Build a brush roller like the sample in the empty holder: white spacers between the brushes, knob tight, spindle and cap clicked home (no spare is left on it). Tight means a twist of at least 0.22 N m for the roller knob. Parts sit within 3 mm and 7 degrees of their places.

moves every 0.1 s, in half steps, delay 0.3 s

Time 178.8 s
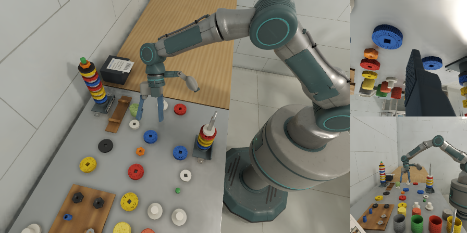C556 R488660352509581442599490501072e563561366

hold
R503504488
R502514474
R500530458
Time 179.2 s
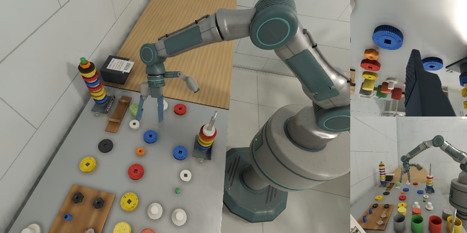C556 R488661352508581442600490500072e563561366

R499540448
R500544454
R499540466
R496530480
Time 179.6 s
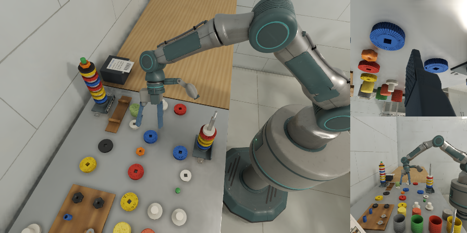C556 R488667344508581442599490500072e561562363

R495520488
R498508498
hold
hold
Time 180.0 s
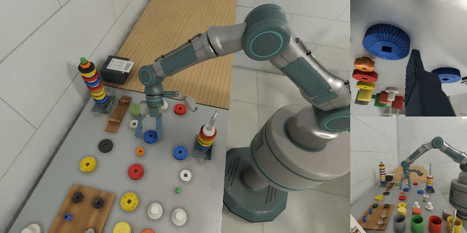C556 R486674338508581442599490500072e558566361

hold
R502498500500500502470
hold
hold
hold
